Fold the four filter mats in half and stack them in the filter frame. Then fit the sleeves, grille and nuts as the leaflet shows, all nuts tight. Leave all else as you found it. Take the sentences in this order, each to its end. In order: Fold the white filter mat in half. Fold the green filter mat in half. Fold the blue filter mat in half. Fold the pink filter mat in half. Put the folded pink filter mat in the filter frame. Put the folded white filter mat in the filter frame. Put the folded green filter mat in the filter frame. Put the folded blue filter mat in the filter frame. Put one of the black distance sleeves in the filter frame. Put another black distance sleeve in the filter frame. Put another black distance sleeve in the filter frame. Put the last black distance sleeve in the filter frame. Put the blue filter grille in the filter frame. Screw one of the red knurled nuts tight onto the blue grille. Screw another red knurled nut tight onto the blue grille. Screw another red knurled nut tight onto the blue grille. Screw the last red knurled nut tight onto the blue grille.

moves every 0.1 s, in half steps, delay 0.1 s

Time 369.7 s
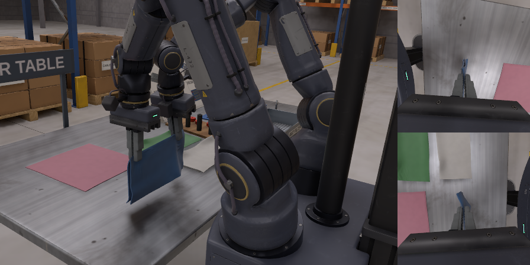C519 R488590492512597520587500450004e545491502 L466590454501600500414501550004e492486394

R453498527 L453498527
R453498527 L453498527
R456500525 L455500528
R459502525 L457500526e481514530
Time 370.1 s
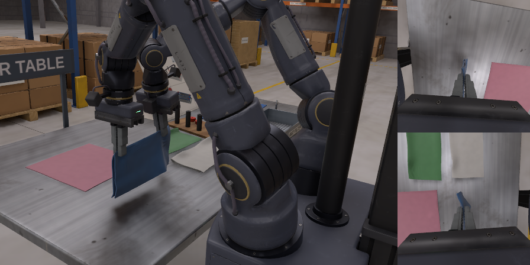C519 R478589498512597520587500450004e539495503 L456590460500600499413501550004e487489401

R460504524 L462502523501500502500
R462504523 L463504521
R468506520 L468506520
R471506518 L469506519
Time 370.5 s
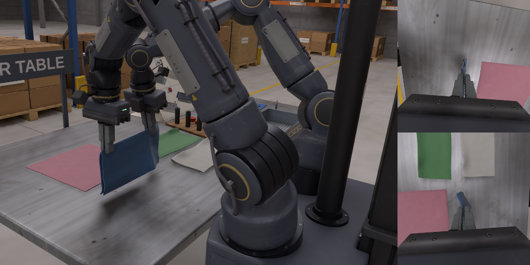C519 R469590503512597520587500450004e533499504 L447591465500600499414500550004e483492406

R474506515 L474506515
R477504513 L479504512
R488502507 L488502507501500502500
hold
